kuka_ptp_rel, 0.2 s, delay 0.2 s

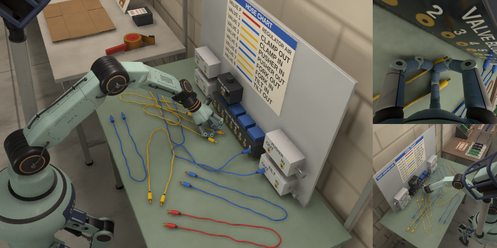R joints -33 45 78 116 -36 -26, 629 287 9, 61 -15 -78, 17 -93 32, 7, tips 0 -13 133, 7 4 128, -12 8 133. Torso joints 220. Base. Camera 485 -798 1105, 1 72 -70, 100 -2 0

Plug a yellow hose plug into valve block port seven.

PTP_REL {A1 -0.73, A2 -0.56, A3 2.27, A4 -7.99, A5 -0.63, A6 7.73}
GRIP(0.0)
SET_thumb({thumb_x 0.0, thumb_y -1.7, thumb_z 1.9})
SET_index({index_x 2.1, index_y 0.8, index_z 2.2})
SET_middle({middle_x -2.4, middle_y 0.5, middle_z 2.6})
